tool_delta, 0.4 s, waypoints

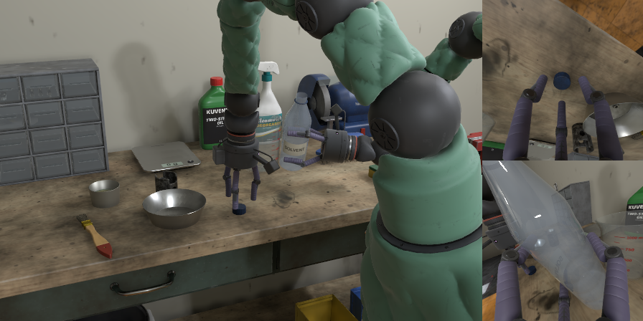R 119 434 1267, -99 -9 10, 12 -33 93, 85. L -7 528 1127, -3 100 6, -24 5 -97, 58. Camera 568, 0 36 93, 100 0 0

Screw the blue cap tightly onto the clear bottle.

R500500500500500500493 L501500524495505500500
